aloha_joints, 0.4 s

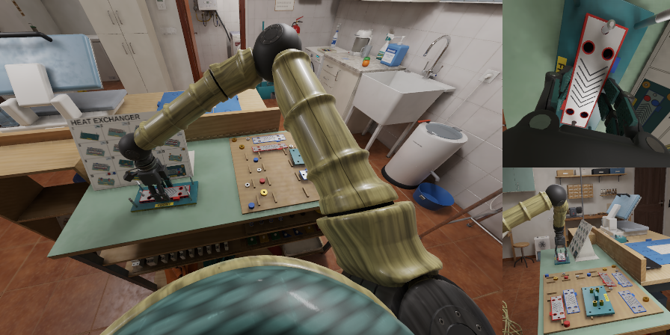R joints 115 5 59 102 -68 -60 4, 632 175 39, 0 0 -100, 98 -18 0, 55. Torso joints 607. Base. Head -19 46. Camera 126 -27 597, 66 -23 -71, -33 -94 0
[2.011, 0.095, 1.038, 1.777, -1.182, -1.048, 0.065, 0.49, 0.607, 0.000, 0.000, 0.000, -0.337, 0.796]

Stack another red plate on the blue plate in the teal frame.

[2.013, 0.097, 1.039, 1.777, -1.179, -1.050, 0.063, 0.59, 0.607, 0.000, 0.000, 0.000, -0.336, 0.796]
